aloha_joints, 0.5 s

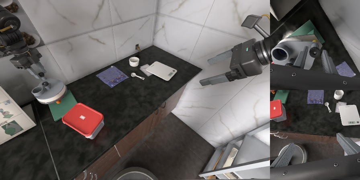R joints 111 67 -67 138 -74 19 -64, 428 -261 368, 41 49 -77, 83 -55 9, 110. L joints 119 38 -142 62 -70 36 11, 601 505 219, 1 -2 -100, 99 -16 1, 37. Torso joints 769. Base. Camera 128 -1 612, 66 -1 -75, -1 -100 0
[2.082, 0.658, -2.483, 1.083, -1.221, 0.632, 0.191, 0.33, 1.937, 1.170, -1.170, 2.407, -1.293, 0.333, -1.123, 1.00, 0.769, 0.000, 0.000, 0.000]

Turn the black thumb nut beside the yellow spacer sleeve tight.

[2.014, 0.700, -2.268, 1.035, -1.378, 0.488, 0.980, 0.33, 1.936, 1.171, -1.170, 2.407, -1.293, 0.333, -1.124, 1.00, 0.769, 0.000, 0.000, 0.000]
